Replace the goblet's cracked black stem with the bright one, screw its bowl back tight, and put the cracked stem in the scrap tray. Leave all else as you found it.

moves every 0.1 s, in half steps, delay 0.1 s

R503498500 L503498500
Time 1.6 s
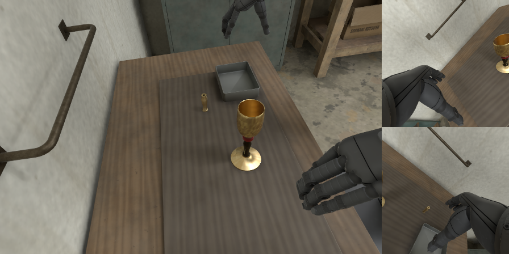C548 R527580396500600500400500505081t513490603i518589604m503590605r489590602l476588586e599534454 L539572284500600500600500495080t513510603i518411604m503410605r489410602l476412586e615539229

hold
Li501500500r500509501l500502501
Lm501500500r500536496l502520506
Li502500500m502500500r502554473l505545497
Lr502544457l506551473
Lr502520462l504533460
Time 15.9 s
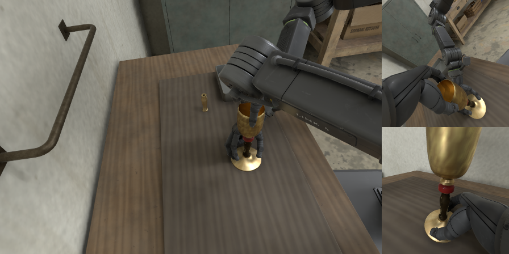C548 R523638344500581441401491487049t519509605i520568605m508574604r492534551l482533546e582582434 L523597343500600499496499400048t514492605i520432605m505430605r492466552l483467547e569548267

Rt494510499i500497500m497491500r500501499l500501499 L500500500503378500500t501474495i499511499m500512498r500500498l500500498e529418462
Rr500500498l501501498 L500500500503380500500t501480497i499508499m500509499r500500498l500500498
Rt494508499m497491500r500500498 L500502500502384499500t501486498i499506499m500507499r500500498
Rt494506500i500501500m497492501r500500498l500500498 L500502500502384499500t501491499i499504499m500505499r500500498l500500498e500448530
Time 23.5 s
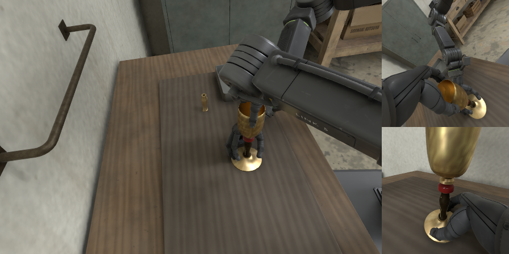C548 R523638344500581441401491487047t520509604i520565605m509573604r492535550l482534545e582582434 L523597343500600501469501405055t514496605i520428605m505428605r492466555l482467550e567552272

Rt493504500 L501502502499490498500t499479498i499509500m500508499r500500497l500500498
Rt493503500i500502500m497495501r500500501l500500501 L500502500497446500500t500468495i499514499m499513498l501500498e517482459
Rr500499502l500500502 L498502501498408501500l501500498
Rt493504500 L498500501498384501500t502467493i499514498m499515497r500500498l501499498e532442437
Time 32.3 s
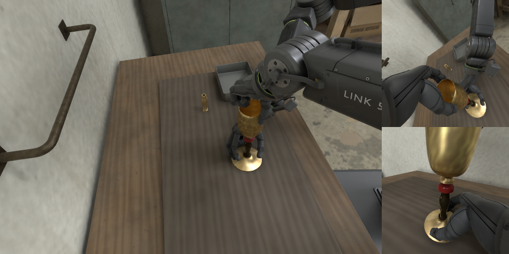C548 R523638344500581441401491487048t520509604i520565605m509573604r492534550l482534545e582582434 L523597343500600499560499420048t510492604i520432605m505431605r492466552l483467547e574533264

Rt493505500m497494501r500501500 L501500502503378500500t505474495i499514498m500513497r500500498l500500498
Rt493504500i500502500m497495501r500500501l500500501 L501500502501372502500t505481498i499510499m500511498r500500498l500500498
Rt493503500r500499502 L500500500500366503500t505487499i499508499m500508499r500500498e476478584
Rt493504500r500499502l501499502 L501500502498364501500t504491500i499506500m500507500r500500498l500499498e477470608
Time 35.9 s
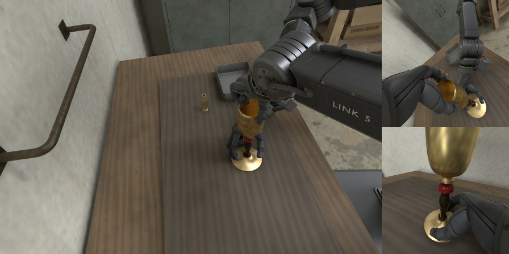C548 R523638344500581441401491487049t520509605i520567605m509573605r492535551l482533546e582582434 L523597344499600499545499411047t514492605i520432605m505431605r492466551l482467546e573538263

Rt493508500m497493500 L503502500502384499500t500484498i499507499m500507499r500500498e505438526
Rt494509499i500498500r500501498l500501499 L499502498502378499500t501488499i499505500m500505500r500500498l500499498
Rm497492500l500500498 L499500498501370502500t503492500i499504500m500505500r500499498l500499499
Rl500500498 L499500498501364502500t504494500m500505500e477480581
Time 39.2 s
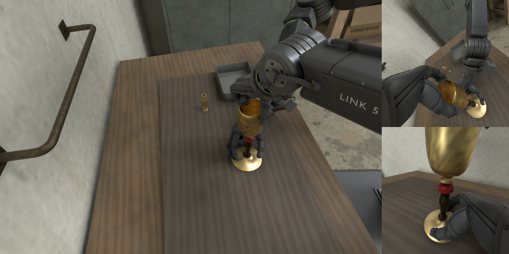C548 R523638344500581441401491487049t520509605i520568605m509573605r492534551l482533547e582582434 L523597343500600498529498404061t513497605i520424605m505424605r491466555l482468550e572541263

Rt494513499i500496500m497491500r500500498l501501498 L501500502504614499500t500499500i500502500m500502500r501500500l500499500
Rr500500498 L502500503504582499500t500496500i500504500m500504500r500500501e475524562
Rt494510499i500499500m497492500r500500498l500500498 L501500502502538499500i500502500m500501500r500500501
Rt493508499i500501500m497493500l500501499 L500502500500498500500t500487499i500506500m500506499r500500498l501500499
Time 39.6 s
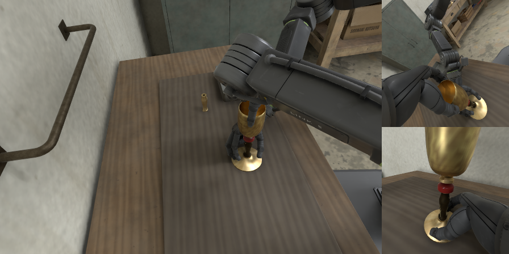C548 R523638344500581441401491487047t520509605i520564605m509573605r492534550l482534545e582582434 L523597343500600501467501406055t513495605i520428605m505428605r492466556l482467550e568552272

Rt493506500i500503500m497494501r500501499 L498502501497454500500t500476497i499511499m500510498l501500498e514482466
Rt493505500r500500501l500500501 L498500501498414501500t501469495i499513499m499513498
Rt493504500m497495501r500500502l500499502 L498500501500388500500r500500498l500500498e531442438
Rt493503500i500502500r500499503l500499502 L498500501501376502500t502468493i499515498m499515497r500500498l500500498
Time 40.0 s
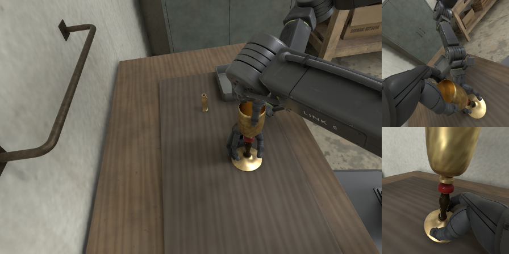C548 R523638344500581441401491487048t520509605i520567605m509573605r492535550l482534545e582582434 L523597343499600499507499400048t514492605i520431605m505431605r492466553l482467548e570546265

Rl500499502 L501500502503376500500t501471494i499514498m500514497r500500498e526396488
Rt493505500i500501500 L501500502503380500500t501473494i499513498m500513497r500500498l500500498
Rt493508500i500498500m497493500 L503502500503382498500t500477496i499511499m500511498r500500498e506440524
Rt494511499i500496500m497492500r500501498l501501499 L500500500502378499500t501483498i499508499m500509499r500500498l500499498
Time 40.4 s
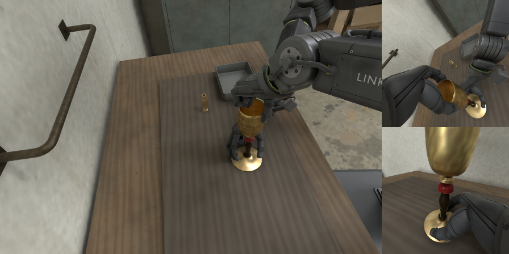C548 R523638344500581441401491487049t520509605i520568605m509573605r492534552l482533547e582582434 L523597344500600499566500425048t512491605i520431605m505430605r492466551l482467546e574533264

Rt494513499i500496500m496491500r500500498l501501498 L499500498502370499500t503489499i499506500m500507500r500500498
Rt494512499r500500498 L497500500501364502500t504493500i499506500m500507500r500499498l500499498e477480581
Rt493509499i500500499m497492500r500500498l500500498 L500500500500362500500t503495500i499505500m500506500e477470608
Rt493507499i500502500m497493500 L500502500497362500500t501493500i499508500m500509499e487454634
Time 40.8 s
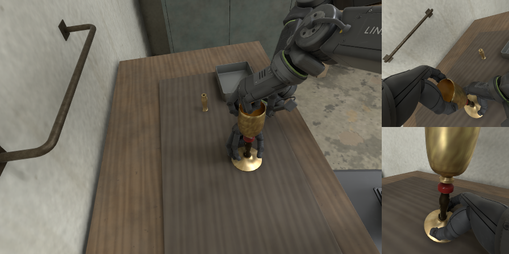C548 R523638344500581441401491487047t520509605i520564605m509573605r492534549l482534545e582582434 L523597344500600501600500504050t514491605i520429605m505428605r492466548l482466543e571526277

Rt493505499i500503500m497494500 L502502499497362500500t501486498i499511499m500511498r499499500e500446651
Rt493505500m497495501r500500501l500500501 L504502499497364500500t501477496i498515498m500515497l500500501e512452660
Rt493504500i500502500r500500502l500500502 L504500499497372500500t501479497i499513499m500513498e517472646
Rt493503500r500500503l500499503 L504500502499402498500t499493500i499504500m500504500r501500500l501500500e517490613
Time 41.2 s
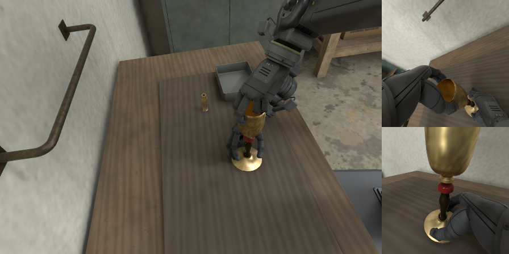C548 R523638344500581441401491487049t520509604i520567605m509573604r492535549l482534545e582582434 L522597343499600501565500576048t515491605i520430605m506430605r491465548l482465544e572518303

Rt493504500 L504500502499438498500t499500500i500499500m500499500l500500499e513498573
Rt493506500i500499500m496494500 L506500501500482497500t499501500m500499500e504500525
Rt493508500l501500500 L506500501500522497500t499500500e497500482
Rt493509500i500498500m497493500r500500498l501501498 L503502500500566497500t499501500i499500500m499500500
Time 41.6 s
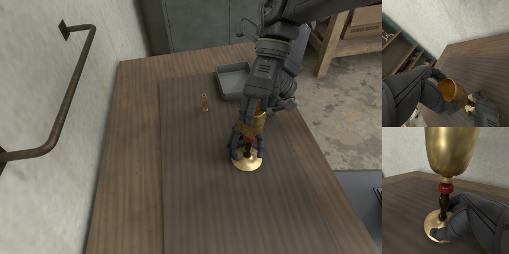C548 R523638344500580441401491487049t520509604i520567605m509573604r492535551l482533547e582582434 L523597343499600500546500589052t515493605i521428605m506428605r492465548l482465543e574517311

L502502499500600500500t499504500i499497500m499496500e498488416
Rt493508500 L501500502500622500500t499505500i500496500m500495500e492504382
Rt493506499i500501500m497493500r499501499l500500499 L501500502500632500500i500496500e493520364
Rt493504500m497494501r499500500 L500500500502634499500t500501500i500499500m500499500e497538358
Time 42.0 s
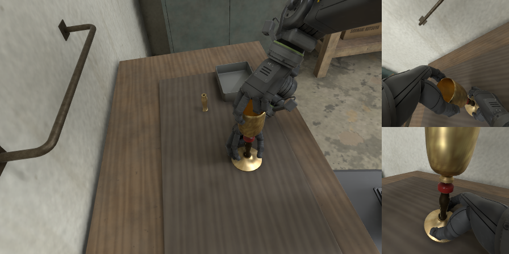C548 R523638344500581441401491487047t520510605i520566605m509573604r492535550l482534545e582582434 L523597344500600500588500547060t514496605i520424605m505424605r493465548l482465543e573515298

Ri500502500r500500501l500500501 L499500498500636500500m500501500r500502502l501502502
Rt493503500m497495501r500500502l500500502 L500502497500634500500t499500500r500502503l501501504
Rt493505500r500500502 L500502497502634499500r499501505
Rt493509499i500498500m497493500r500500501 L499500498503626500500l500500502
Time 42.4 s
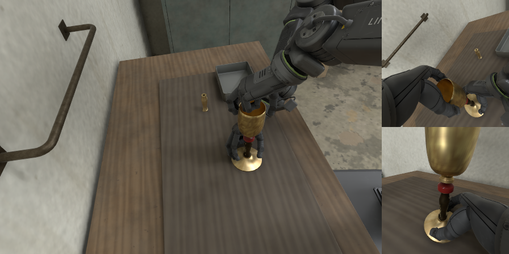C548 R523638344500581441401491487049t520509605i520567605m509573605r492535551l482534546e582582434 L524597344501600499594499466060t514497605i520424605m505424605r493467551l482467545e574521275

Rt494511499i500497500m497492500r500500498l500500498 L496498501504620502500l500500501e497584437
Ri500497500 L493498500503618500500r500500502l500500501e486618453
Rt494510499i500499500 L495502496502622499500l500500501
Rt493506500i500501500m497493500r500501499l500501499 L498502497503626498500r500499502l500500503
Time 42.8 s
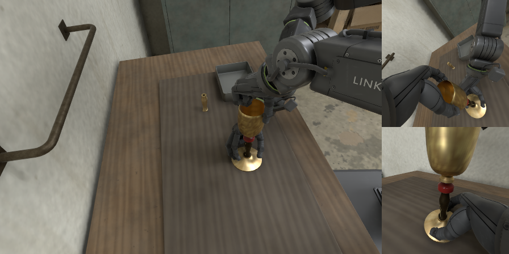C548 R523638344500581441401491487047t520509604i520565605m509573604r492535549l482534545e582582434 L523597344500600498537498407061t513497605i520424605m505424605r492467554l482467548e572540263

Rt493505500i500502500m497494501l501500500 L500502500503628498500t500492500i500504500m500504500r500499500l500500502
Rt493504500i500503500r500500501l501500501 L501500502504612499500t500499500i500502500m500502500r500500501l500500502
Rt493503500m497495501r500499502l501499502 L502500503503582500500t500497500i500505500m500504500e475522562
Rr500499503l500499502 L501500502502540499500t499502500i500505500m500505500
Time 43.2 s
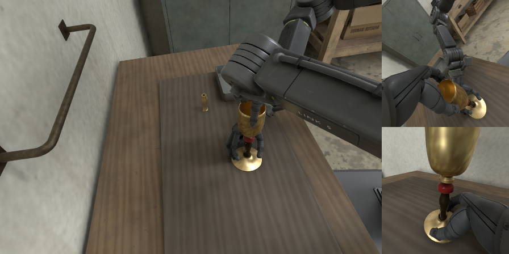C548 R523638344500581441401491487049t520509605i520567605m509573604r492535550l482534545e582582434 L523597343500600501470500405056t514496605i520427605m505427605r492467555l482467550e568551272

Rt493507500i500499500m497494500 L500500500500498500500
Rt494510499i500497500m497493500r500500499 L498500501498454501500t499492500i500502500r500500499l500500499
Rm497492500l500501498 L497500500498414501500t500480499i499506500m500506499r500500498l500500498
Rr500500498 L499500498500388500500t501470496i499511499m500511497r500500497e529448440
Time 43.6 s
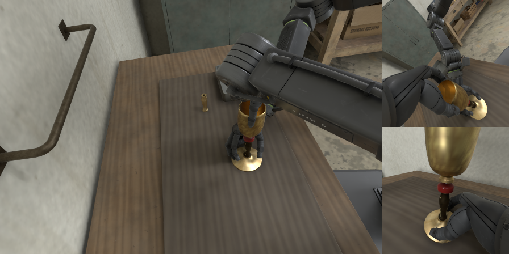C548 R523638344500581441401491487048t520509605i520566605m509573604r492535551l482533547e582582434 L523597344500600500480500402052t512496605i520431605m505431605r492467555l482467550e568550271

Rt493508500m497493501r500501498 L500498500500374500500t503470495i499512499m500512497l501500498
Rt493505500i500502500m497494501 L501498502503374500500t503469493i499515497m499516496r500500498l501499498
Rt493504500r500500501l500500501 L501498502503380500500i498516497r500500498e518412507
Rt493503500i500503500m497495501 L503498500503384500500t503470494r500500498l500500498e506440521
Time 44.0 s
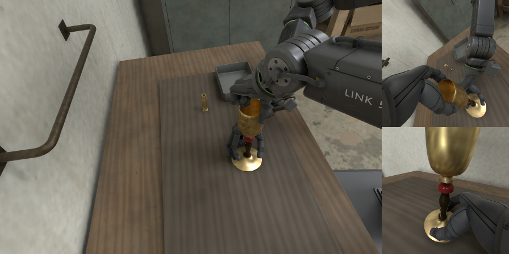C548 R523638344500581441401491487048t520509605i520566605m509573605r492535549l482534545e582582434 L523597343500600499560499420048t511492605i520432605m505431605r492467552l483466547e574534263

Rr500499503l501499502 L501498502500378500500t504474495i499513498m500513497r500500498l500500498
Rt493504500i500501500 L500498500501370502500t504481498i499509499m501510498r500500498
Rt493509499i500498500m497493500r500500501 L500496500500366503500t504487499i499507500m501508499r500500498l500500498e478474586
Rt494514499i500495500m497491500r500501498l500501499 L500496500500364503500t503492500i499506500m500507500r500499498e479466607
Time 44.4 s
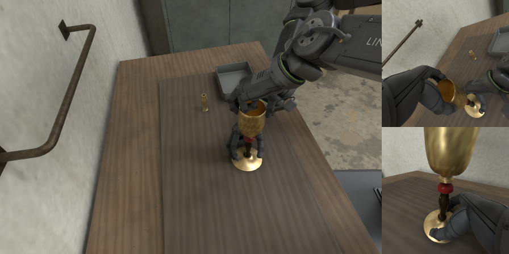C548 R523638344500581441401491487050t520508605i520568605m509573605r492534552l482533547e582582434 L523597343501600501597499474049t511491605i520430605m505429605r492467550l482466545e573529268

Rt494517498i500494499m497489499r500500498 L501496502498364501500t503494500i499505500m500506500l500499498e487452634
Rt494515499i500497500m496490500r500500498l500500498 L501498502497364500500t502493500i499507500m500508499l500499499e500444651
Rt493511499i500501500m497491500r500500498l500500498 L502498499496364498500t502486499i499511499m500511498r499499500l500499500e513448661
Rt493508500i500503501m497492500 L502496499497372500500t501475496i499515498m500515496e519466652
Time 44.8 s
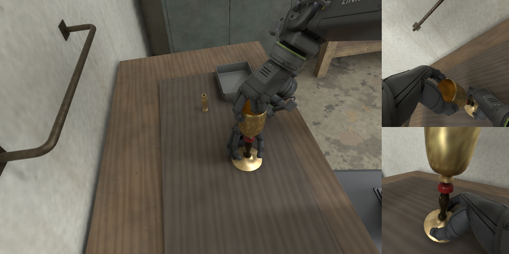C548 R523638344500581441401491487046t520509604i520563605m509574605r492535550l482534545e582582434 L523596343500600501585499553050t513493605i520430606m505430605r492466548l482465543e570521289

Rt493506500i500503500m497493500r499501499 L501496502497402500500t502470494i499517498m500517496r500499500e519484617
Rt493504500i500503500r499500501l500500501 L500496503498436501500t501469493i498516497r500499499e515494579
Rm497494500r500500502l500500502 L501496502500468500500t501471494m500515496l500500499
Rt493503500i500502500r500499503 L500496500500486500500t501474495i498514498m500514497r500499499
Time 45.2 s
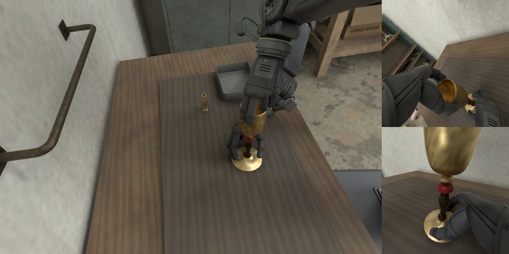C548 R523638344500581441401491487048t520509605i520566605m509573605r491535549l482534544e582582434 L523596343499600500543500590048t513492605i520432605m505431605r492465548l482465544e574517310

Rt493504500l501500502 Lt501479497i499511499m500511498
Rt493506500i500499500m497493500r500500501 L500500500t500484498i499508499m500508498
Rt493509499i500497500m497492500r500501499l501500500 Lt500489499i499506500m500506499
Rt493511499m497491500r500500498l500500498 L502496499t500488499m500508499
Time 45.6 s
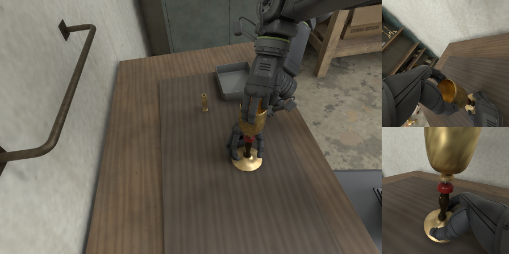C548 R523638344501581441401491487048t520509605i520566605m509574605r492535551l482534546e582582434 L523596344499600500540500592049t513493605i520431605m505430605r492464547l482465543e574517312

Rr500500498 L502480496t500478497i499512499m500513498r500500501l500500501e508486504
Rt493508500m497492500r500500498l500500498 L500464490502502499500t501469494i499517497m500517496e515472496
Rt493506500i500501500m497493500l500501499 L497466467499516498500r499500500e513468467
Rt493505500i500502500r500501500 L493478442500530500500t502468493i498516497m500517495e506472430
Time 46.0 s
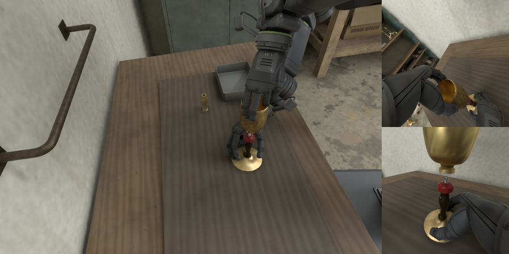C548 R523638344500581441401491487047t520509605i520565605m509574605r492535549l482534544e582582434 L523591342500600500542500591048t512493605i521433605m506431605r492464548l481465544e576513311

Rt493504500i500503500m497494500r500500501l500500501 L493492422500542500500r500500499l500500499
R502514499t493503500 L492500415500544500500
R502496499t493502500i500503500m497495500r500500502 L494508416499546498500e507492394
R503472498t492499500i500503500m497497501r500500502l500500501 L493514422499544498500e505504395
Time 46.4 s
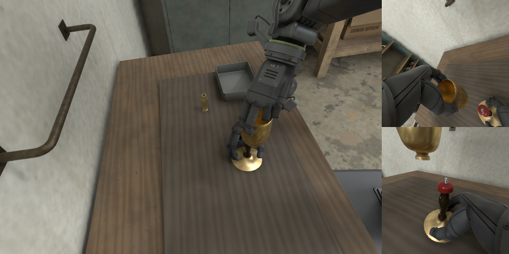C548 R523638344501581441401491487049t520509605i520568605m509574605r492535550l482534545e582582434 L522591330499600500562500579048t512493605i520433605m506432605r492464547l481465543e577509298

R502450499502500499500t493497500i500504500m498498500r500498503l501498503 L496516435500542500500t503470494i498514498m499515496e506510407
R503434498t497498500i500502500m499500500r500498503 L498516451500538500500t503472495i498513498m499514497e506516420
R504440499507494502500r500499503l500499503 L503512468500540500500t503474495i499512498m499513497e501530423
R504454499514490505500r500501503l500500503 L501512479500542500500t502475496m500513497e498542418
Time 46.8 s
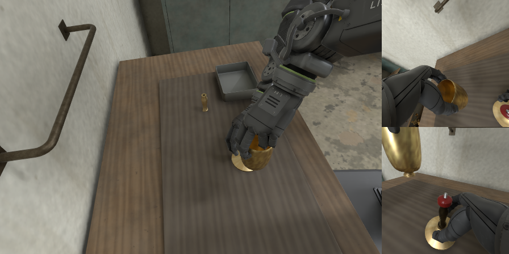C548 R523630343501581442401492487051t513507605i520571605m506571605r492533553l482532548e581577435 L520594319500600500580500560048t513493605i520432605m505432605r492464547l481465543e578510281

R502466499522482506500t500505500i500497500m500498500r500501501l500501502 L499512483501544502500e499552417
R500474497530478507500t500502500i500498500r500500501l500500501 L498512484501544502500t501474496e502558420
R502476496535474509500t500503500 L498514484500544500500t502473495i498513498e506562422
R504476495536472510500t500508499i500496500m500496500r500500499l500500499 L499512486500546500500e509564427
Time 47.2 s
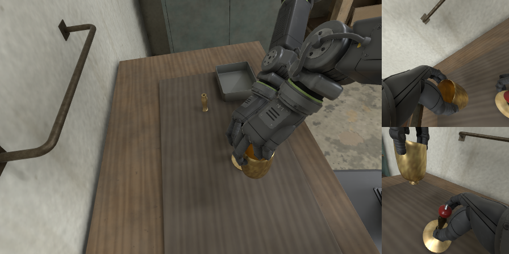C548 R523625343503589454404491475047t513510605i520569605m506570605r492534555l482533550e577566434 L520596315500600500593500536048t513493605i521432605m505432605r492464547l481465543e579518267

R502476496536472510500t499500500i500499500m500499500r500501500l501500500 L499514486500546500500t502472495m500514497e512566433
R502476496536474508500t500504500i500497500m500497500 L499514488501546502500t502471495i499514498e514556443
R502478496536474508500t500499500i500498500r500500501l500500501 L499516488501544502500t502471494m500515496
R505478496537474509500t500503500m500499500 L499516488501544502500
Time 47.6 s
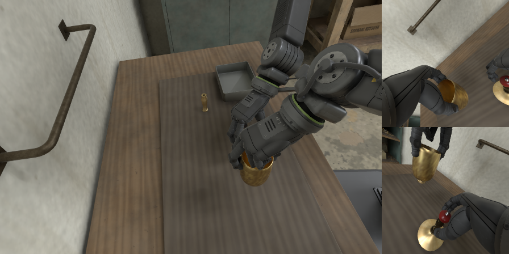C548 R523621343504597475410493458041t513514605i520567605m506567605r492534555l483533550e573553428 L519599313500600500600500508048t513493605i520432605m505431605r492464547l481465543e581529255

R505478496536472510500t500508499i500496500m500496500r500500498l500500499 L500516490500544500500
R505478496533474510500t500501500i500499500m500499500r499500500l500500499 L498516491500546500500
R503486498522482506500t500505499i500496499m500496499r500500499 L498516491500546500500t501472495m500514497
R503492500512492503500t500497500i500499500m500499500r500500501l500500501 L498516491500546500500t501474496i498513498e512530476
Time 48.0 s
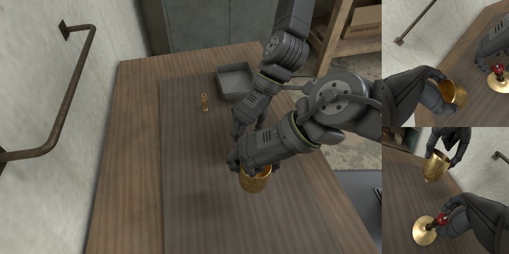C548 R523617343500600497418499442034t513518604i520564605m506564605r491534555l482533549e572543421 L519602311500600500598500480048t513493604i521432605m505431605r492464547l481465543e584533249

L498516491500544500500
Ri500501501 L498516491501544502500t501476496i498512498m500513497
Ri500501500 L498518491501544502500m500512497
L500518490500546500500t501474496m500513497
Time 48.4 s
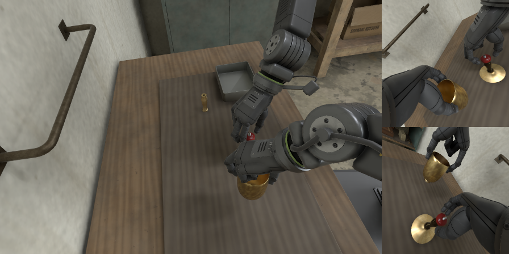C548 R523617343500600500419500441035t513516604i520563606m506563605r492534556l482533550e572541419 L518606309500600500587500451048t512493604i520432605m505431605r492464547l481465543e586538244

L498516491500546500500t502472495i498513498m500514496
L497516490500546500500t502471495i498514498
L498516491501546502500
L498516491500546503500
